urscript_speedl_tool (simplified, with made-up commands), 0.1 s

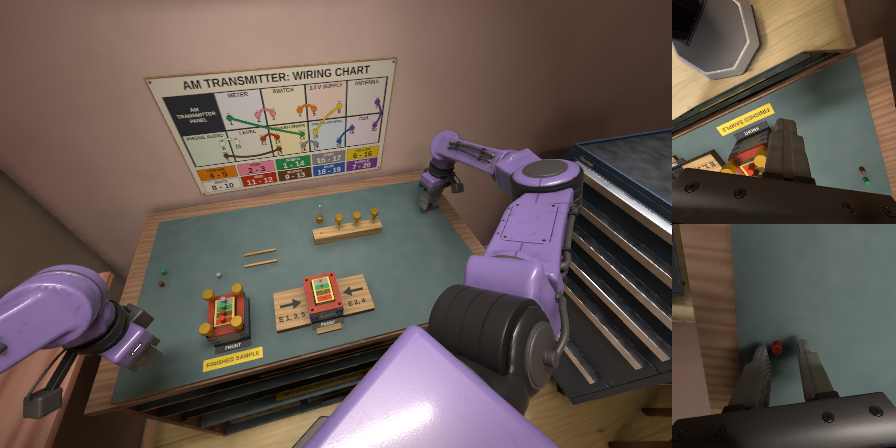R 309 611 646, 0 100 -1, -88 -1 -48, 32. L -324 500 137, 0 100 0, -92 0 38, 0. Base. Head -43 48. Camera 662, 0 74 67, 100 0 0

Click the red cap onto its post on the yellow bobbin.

right: speedl(in_tool([0.000, 0.000, 0.000, 0.00, 0.00, 0.00]), a=5)
right: rq_move(169)
left: speedl(in_tool([0.000, 0.000, 0.000, 0.00, 0.00, 0.00]), a=5)
left: rq_move(255)
set_base([0.000, 0.000, 0.00])
set_head([0.00, 0.00])
